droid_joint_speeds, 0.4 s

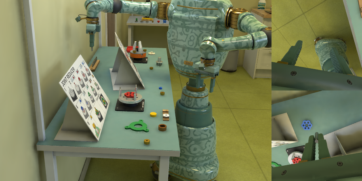R joints 105 53 -93 73 -129 118 -141, 546 -420 1100, 2 -6 -100, -86 -51 2, 9. L joints 87 48 -92 103 113 -99 76, 467 236 965, 0 0 -100, -17 -99 0, 66. Torso joints 368. Base. Camera 1881 759 1538, -77 -51 -37, -56 83 2

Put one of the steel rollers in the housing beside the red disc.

[-0.33, -0.31, 0.12, 0.30, -0.01, -0.24, 0.75, 1.00, 0.00, 0.00, 0.00, 0.00, 0.00, 0.00, 0.00, 0.40, 0.000, 0.000, 0.000, 0.000]
